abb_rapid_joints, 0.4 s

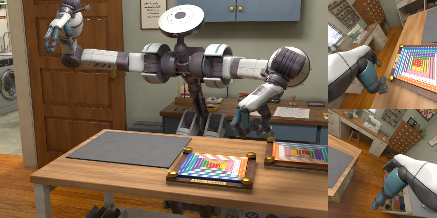R joints 130 70 -51 110 -96 103 -144, 631 -407 1258, 0 0 -100, 100 0 0, 119, tips 21 -14 152, 30 130 154, 6 130 155. L joints 128 53 -79 44 106 -73 -44, 917 593 1027, 1 1 -100, -84 55 -1, 24, tips 24 -27 133, 25 -89 135, 8 -54 93. Torso joints 332. Base. Camera 2043 883 1383, -86 -45 -23, -46 89 -1
T_ROB_R: MoveAbsJ [130.3,69.8,-50.9,109.7,-96.0,102.9,-144.2], vmax, fine, tool0;
T_ROB_R: g_MoveTo 119.0;
T_ROB_R: Set_thumb [21.3,-13.6,151.9];
T_ROB_R: Set_index [29.9,129.6,153.6];
T_ROB_R: Set_middle [5.8,130.3,154.5];
T_ROB_L: MoveAbsJ [127.7,52.6,-79.0,44.1,106.3,-73.5,-43.7], vmax, fine, tool0;
T_ROB_L: g_MoveTo 23.9;
T_ROB_L: Set_thumb [24.0,-27.1,133.3];
T_ROB_L: Set_index [24.9,-88.7,134.8];
T_ROB_L: Set_middle [8.0,-54.2,92.6];
Set_torso [331.6];
Set_base [0.0,0.0,0.0];

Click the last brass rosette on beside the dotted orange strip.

T_ROB_R: MoveAbsJ [130.3,69.9,-50.8,109.7,-95.9,102.9,-144.2], vmax, fine, tool0;
T_ROB_R: Set_thumb [21.2,-13.5,151.9];
T_ROB_L: MoveAbsJ [127.5,54.3,-78.5,47.1,106.0,-73.7,-42.3], vmax, fine, tool0;
T_ROB_L: Set_thumb [24.0,-27.0,134.0];
T_ROB_L: Set_index [24.8,-88.8,135.3];
T_ROB_L: Set_middle [8.0,-54.2,92.8];
